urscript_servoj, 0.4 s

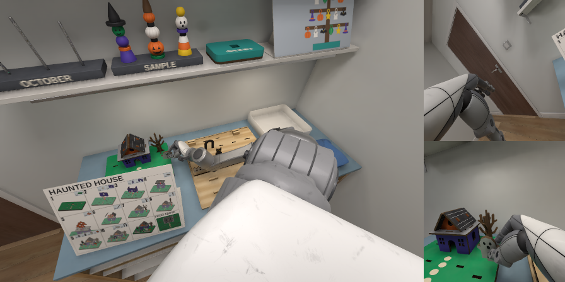R joints -2 56 -40 94 -51 -32 160, 566 -400 891, 62 37 -69, 70 -66 26, 0, tips 17 43 134, 18 59 135, 7 48 68, -12 46 60. L joints -10 52 -20 132 -7 -50 57, 520 354 1042, 46 0 -89, -89 0 -46, 104, tips 9 10 133, 25 -112 135, 6 -113 135, -11 -113 131. Torso joints 871. Base. Head -58 47. Camera 95 -68 1570, 36 -58 -73, -85 -53 0
servoj([-0.0356, 0.9812, -0.6986, 1.6385, -0.8815, -0.5528, 2.7869]) # right
rq_move(255) # right
set_thumb([0.017, 0.043, 0.134]) # right
set_index([0.018, 0.059, 0.135]) # right
set_middle([0.007, 0.048, 0.068]) # right
set_ring([-0.012, 0.046, 0.060]) # right
servoj([-0.1788, 0.9075, -0.3434, 2.3106, -0.1262, -0.8677, 1.0013]) # left
rq_move(0) # left
set_thumb([0.009, 0.010, 0.133]) # left
set_index([0.025, -0.112, 0.135]) # left
set_middle([0.006, -0.113, 0.135]) # left
set_ring([-0.011, -0.113, 0.131]) # left
set_torso([0.871])
set_base([0.000, 0.000, 0.0000])
set_head([-1.0138, 0.8207])

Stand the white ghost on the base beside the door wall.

servoj([0.0091, 0.8270, -0.6540, 1.6031, -0.8547, -0.5394, 2.6042]) # right
set_thumb([0.019, 0.073, 0.120]) # right
set_index([0.024, 0.028, 0.119]) # right
servoj([-0.1780, 0.9077, -0.3437, 2.3104, -0.1254, -0.8681, 1.0013]) # left
set_base([0.000, 0.000, 0.0002])
